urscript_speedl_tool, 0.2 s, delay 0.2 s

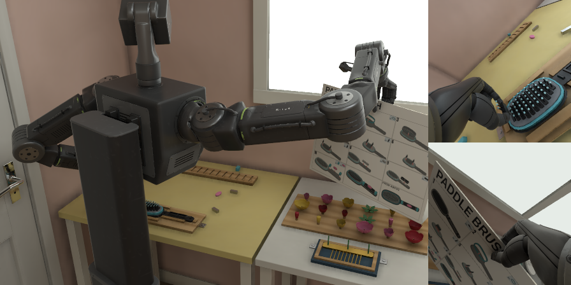R 456 475 1304, 0 100 0, 68 0 73, 0, tips 12 30 105, 16 42 105, 4 41 103, -11 38 102, -23 41 92. L -332 889 1560, 1 100 0, -41 0 -91, 10, tips 13 -24 104, 12 -55 105, 6 -38 53, -9 -36 47, -18 -35 42. Base. Camera 1758, -1 40 92, 100 4 0

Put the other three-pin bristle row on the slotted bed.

speedl(in_tool([0.000, 0.002, 0.001, 0.00, 0.00, 0.00]), a=5) # right
rq_move(255) # right
set_thumb([0.000, 0.000, 0.000]) # right
set_index([0.000, 0.000, 0.000]) # right
set_middle([0.000, 0.000, 0.000]) # right
set_ring([0.000, 0.000, 0.000]) # right
set_little([0.000, 0.000, 0.000]) # right
speedl(in_tool([0.000, 0.000, 0.000, 0.00, 0.00, 0.00]), a=5) # left
rq_move(255) # left
set_thumb([0.000, 0.000, 0.000]) # left
set_index([0.000, 0.000, 0.000]) # left
set_middle([0.000, 0.000, 0.000]) # left
set_ring([0.000, 0.000, 0.000]) # left
set_little([0.000, 0.000, 0.000]) # left
set_base([0.000, 0.000, 0.00])
